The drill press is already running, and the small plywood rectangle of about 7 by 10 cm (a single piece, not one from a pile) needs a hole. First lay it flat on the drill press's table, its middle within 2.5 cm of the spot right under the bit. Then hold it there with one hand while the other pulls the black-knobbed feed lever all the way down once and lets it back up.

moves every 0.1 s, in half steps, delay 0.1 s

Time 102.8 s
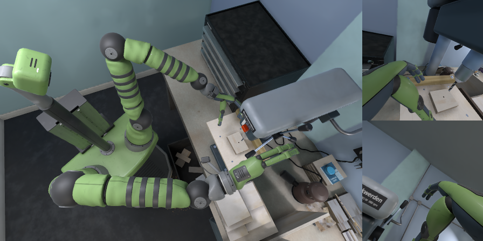C566 R568647283586541531539409514118t515472641i523610644m506611644e417651263 L558720347524571434406499466095t515515645i524405644m506404644e435642389

hold
hold
hold
hold
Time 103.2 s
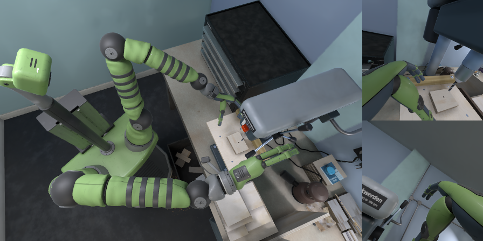C566 R568647283586541531539409514118t515472641i523610644m506611644e417651263 L558720347524571434406499466095t515515645i524405644m506404644e435642389

hold
hold
hold
hold
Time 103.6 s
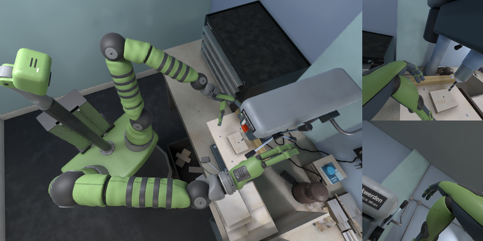C566 R568647283586541531539409514118t515472641i523610644m506611644e417651263 L558720347524571434406499466095t515515645i524405644m506404644e435642389

hold
hold
hold
hold
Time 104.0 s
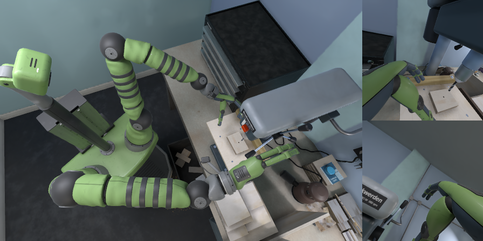C566 R568647283586541531539409514118t515472641i523610644m506611644e417651263 L558720347524571434406499466095t515515645i524405644m506404644e435642389

hold
hold
hold
hold
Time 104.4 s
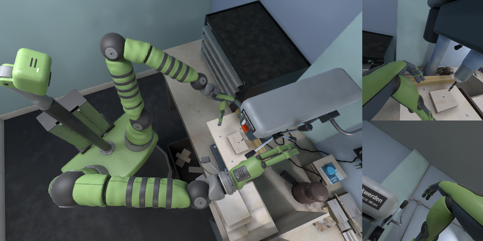C566 R568647283586541531539409514118t515472641i523610644m506611644e417651263 L558720347524571434406499466095t515515645i524405644m506404644e435642389

hold
hold
hold
hold
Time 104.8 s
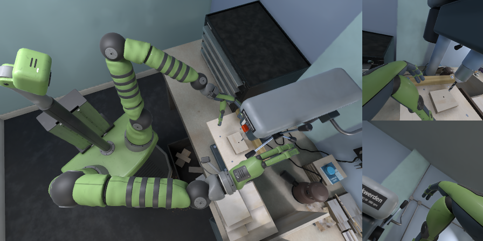C566 R568647283586541531539409514118t515472641i523610644m506611644e417651263 L558720347524571434406499466095t515515645i524405644m506404644e435642389

hold
hold
hold
hold
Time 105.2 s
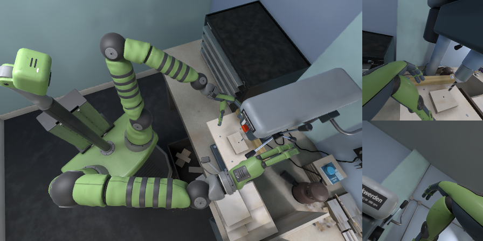C566 R568647283586541531539409514118t515472641i523610644m506611644e417651263 L558720347524571434406499466095t515515645i524405644m506404644e435642389

hold
hold
hold
hold
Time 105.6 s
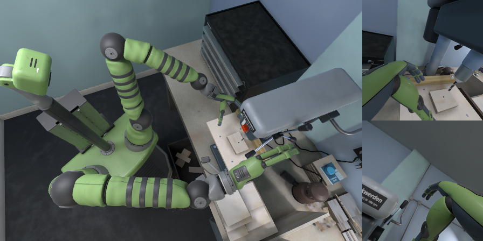C566 R568647283586541531539409514118t515472641i523610644m506611644e417651263 L558720347524571434406499466095t515515645i524405644m506404644e435642389

done
